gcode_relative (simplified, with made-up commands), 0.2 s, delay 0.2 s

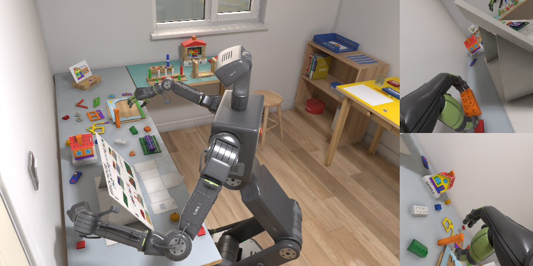R 619 -385 191, 55 -15 -82, 68 66 33, 55, tips 15 12 124, 23 82 126, 6 82 126, -10 40 66, -22 39 59. L 508 372 119, 18 -22 -96, -69 67 -28, 58, tips 15 -11 124, 24 -84 125, 6 -84 125, -10 -42 56, -22 -42 51. Base. Camera -76 1104 1109, 18 -81 -56, -97 -24 3

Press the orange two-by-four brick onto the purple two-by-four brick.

T1 G91 G1 X0.0 Y0.0 Z0.0 A0.0 B0.0 C0.0 S54.3
T2 G91 G1 X2.4 Y-21.8 Z38.5 A4.8 B-5.0 C-2.5 S43.3
